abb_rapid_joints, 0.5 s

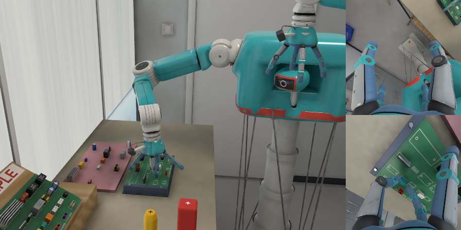R joints -3 73 -15 110 -108 77 18, 306 -473 910, 0 10 -100, -100 -7 0, 21, tips 0 -17 124, 94 0 110, 0 17 123, -94 0 110. L joints 118 22 -69 81 -63 98 -2, 350 -56 1304, 0 0 -100, 0 -100 0, 126, tips 0 73 123, 73 0 123, 0 -73 123, -73 0 123. Torso joints 572. Base. Camera 1305 -225 1512, -92 -17 -35, -19 98 2
T_ROB_R: MoveAbsJ [-3.2,72.7,-15.5,109.9,-107.7,77.1,18.1], vmax, fine, tool0;
T_ROB_R: g_MoveTo 20.7;
T_ROB_R: Set_thumb [0.0,-17.0,123.5];
T_ROB_R: Set_index [94.4,0.0,110.3];
T_ROB_R: Set_middle [0.0,17.1,123.4];
T_ROB_R: Set_ring [-94.1,0.0,110.5];
T_ROB_L: MoveAbsJ [117.7,21.8,-68.8,80.8,-63.1,97.9,-2.3], vmax, fine, tool0;
T_ROB_L: g_MoveTo 126.1;
T_ROB_L: Set_thumb [0.0,72.7,123.1];
T_ROB_L: Set_index [72.8,0.0,123.1];
T_ROB_L: Set_middle [0.0,-72.8,123.1];
T_ROB_L: Set_ring [-72.8,0.0,123.1];
Set_torso [572.1];
Set_base [0.0,0.0,0.0];

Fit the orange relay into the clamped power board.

T_ROB_R: MoveAbsJ [-21.2,78.8,1.5,104.6,-102.2,72.2,38.2], vmax, fine, tool0;
T_ROB_R: g_MoveTo 22.7;
T_ROB_R: Set_thumb [0.0,-18.4,123.4];
T_ROB_R: Set_index [96.4,0.0,108.3];
T_ROB_R: Set_middle [0.0,17.8,123.3];
T_ROB_R: Set_ring [-97.1,0.0,107.5];
T_ROB_L: MoveAbsJ [117.9,21.8,-68.7,80.5,-63.0,98.2,-2.4], vmax, fine, tool0;
Set_torso [570.2];
Set_base [0.1,0.0,0.0];
